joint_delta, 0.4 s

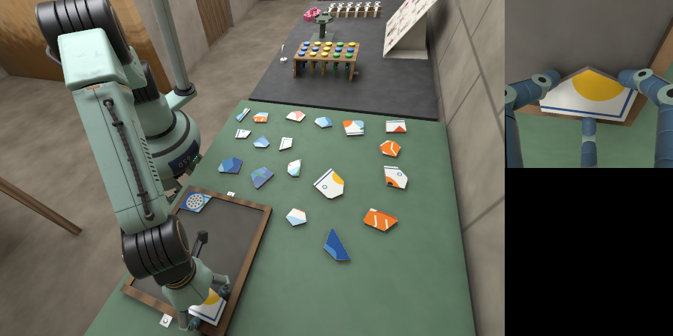R joints 32 39 84 2 45 -27, 474 -324 30, 3 -9 -100, 100 -9 3, 68, tips 0 -42 146, 37 22 147, -34 20 147. Torso joints 231. Base. Camera 696 -305 596, -46 46 -76, 80 58 -14

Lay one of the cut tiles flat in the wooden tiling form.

R500490503500508501506t500497500i503502500m496503500 B500500500
